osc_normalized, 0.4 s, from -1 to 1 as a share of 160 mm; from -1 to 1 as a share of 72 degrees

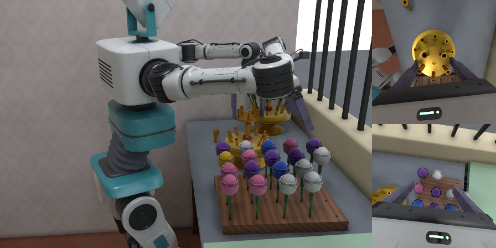R 489 -324 289, 38 -18 -91, -42 -91 0, 128. L 483 -39 218, 1 0 -100, 94 -34 1, 103. Base. Camera -320 -1118 704, 41 84 -36, 89 -45 -3

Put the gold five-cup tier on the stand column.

[0.000, 0.000, 0.000, 0.000, 0.000, 0.000, -1.00, 0.001, -0.001, -0.060, 0.000, 0.000, 0.000, -0.44, 0.000, 0.000, 0.000]
